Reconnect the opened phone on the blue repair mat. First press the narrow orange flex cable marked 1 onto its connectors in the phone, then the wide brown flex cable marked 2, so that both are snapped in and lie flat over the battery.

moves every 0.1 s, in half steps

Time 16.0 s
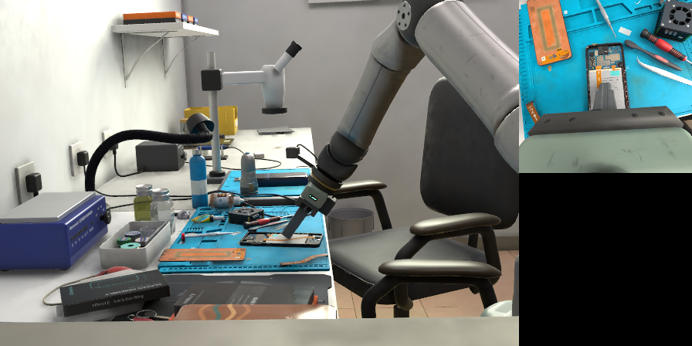C511 R512594571444582513522499598000e567488498

R499548498
R499544498
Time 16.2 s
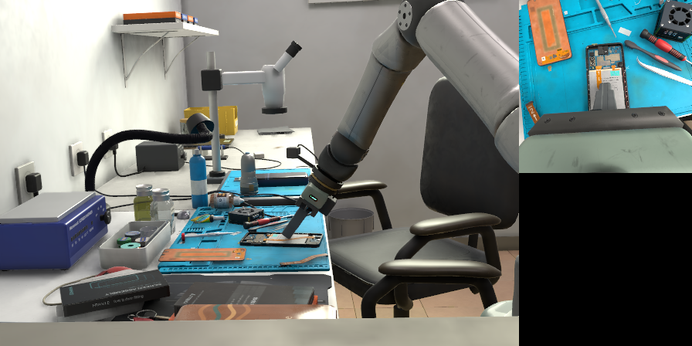C511 R512594571443581514522499598000e567489498

R499526498
R499506498
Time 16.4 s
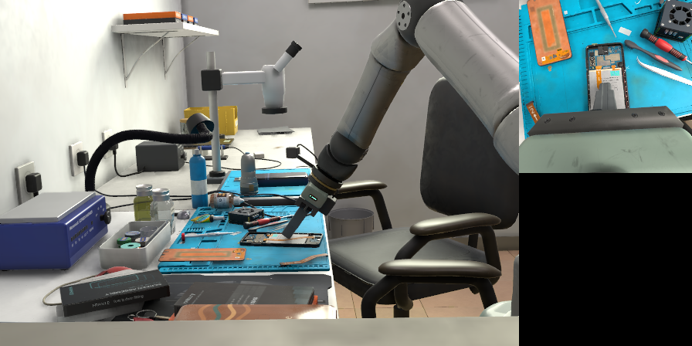C511 R512594571444582513522499598000e567488498

R499502498
hold
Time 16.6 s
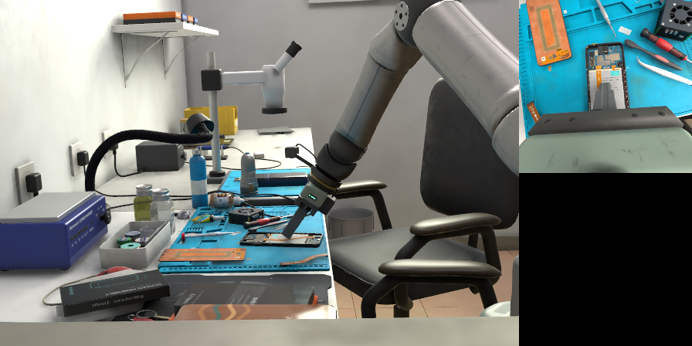C511 R512594571445582513522500598000e567488497

hold
R499492498
